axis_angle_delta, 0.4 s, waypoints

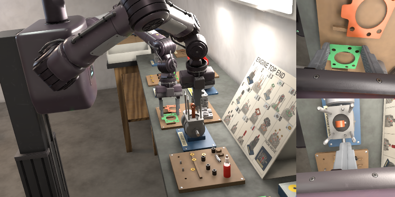R 485 -40 162, 1 19 -98, 100 1 1, 0. L 410 207 17, -6 -22 -97, 100 4 -7, 57. Base. Camera 278 -1108 630, 3 93 -38, 99 -8 -11

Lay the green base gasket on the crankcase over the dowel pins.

right position: 0.6 -2.8 1.9; rotation: -0.14 0.04 -0.99 27.3; gripper: 1.7
left position: 0.6 -1.7 5.1; rotation: -0.56 -0.59 -0.58 0.4; gripper: 5.4
base: 0.0 0.0 0.0
